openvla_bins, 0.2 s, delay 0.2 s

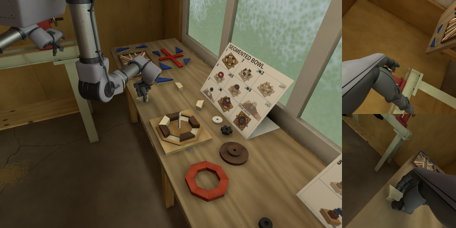R -152 -89 1133, 1 77 64, -52 -54 66, 27, tips 14 25 125, 22 67 126, 5 67 126, -11 40 66, -27 38 59. L -634 -386 1182, -36 26 90, -19 92 -35, 96, tips 15 12 123, 26 -105 124, 5 -106 125, -16 -106 122, -40 -102 103. Base. Camera 1461, -1 -77 -64

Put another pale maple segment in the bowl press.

129 118 119 128 129 129 26 129 133 126 128 125 127 128 126 127 128 128 127 128 128 127 128 128 128 128 128 128 255 128 128 128 128 128 128 128 128 128 128 128 128 128 128 128 128 128 128
